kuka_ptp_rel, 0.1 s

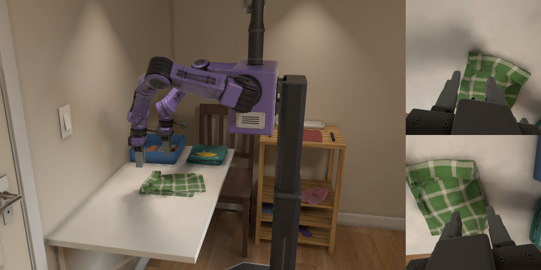R joints 93 24 65 100 -68 -79 92, 445 -50 920, -1 0 -100, 10 -99 0, 44. L joints 111 19 40 92 100 58 -130, 512 121 926, 0 0 -100, 17 -99 0, 44. Torso joints 846. Base. Camera -71 1509 1526, 21 -93 -31, -98 -22 0

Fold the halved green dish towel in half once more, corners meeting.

R: PTP_REL {A1 0.67, A2 0.31, A3 -0.23, A4 3.61, A5 -1.30, A6 -0.07, A7 3.54}
R: GRIP(46.3)
L: PTP_REL {A1 -0.38, A2 -0.09, A3 -0.11, A4 -0.10, A5 -0.17, A6 -0.39, A7 0.29}
SET_torso({t1 3.5})
